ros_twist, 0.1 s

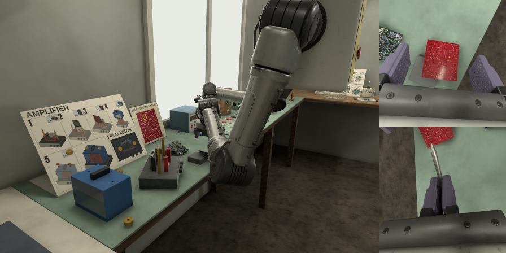R 456 -172 865, -33 49 -80, 94 19 -27, 5. L 389 -50 851, 23 -49 -84, -96 -24 -13, 94. Base. Camera -113 850 1209, 53 -79 -29, -83 -56 0

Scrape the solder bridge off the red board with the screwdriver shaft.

right_twist: {linear: {x: 0.046, y: -0.022, z: 0.050}, angular: {x: 0.25, y: 0.45, z: -0.85}}
right_gripper: {position: 0.000}
left_twist: {linear: {x: 0.000, y: 0.000, z: 0.000}, angular: {x: 0.00, y: 0.00, z: 0.00}}
left_gripper: {position: 0.094}
cmd_vel: {linear: {x: 0.000, y: 0.000}, angular: {z: 0.00}}
